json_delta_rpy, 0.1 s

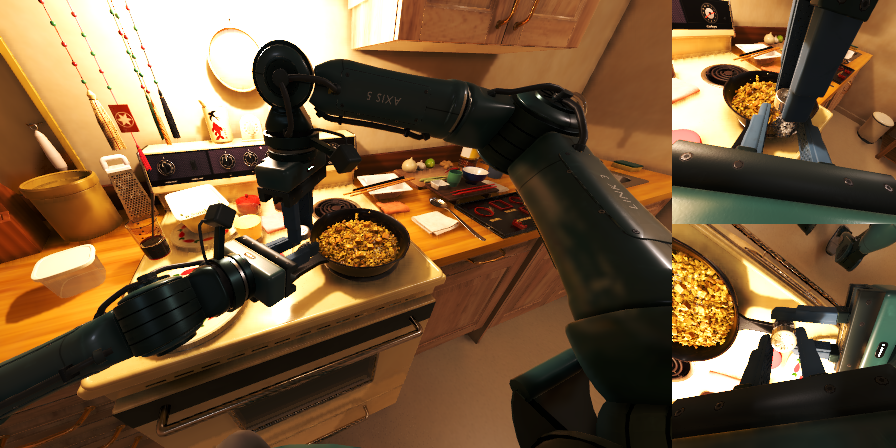R 416 -80 221, 1 1 -100, -74 67 0, 28. L 417 -81 185, 55 -80 -22, -82 -57 0, 32. Base. Head -20 34. Camera 112 -30 434, 78 -28 -56, -34 -94 0

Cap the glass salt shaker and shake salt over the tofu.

{"right": {"position": {"x": -0.4, "y": -0.1, "z": -1.1}, "grip": 0.17}, "left": {"grip": 0.18}}
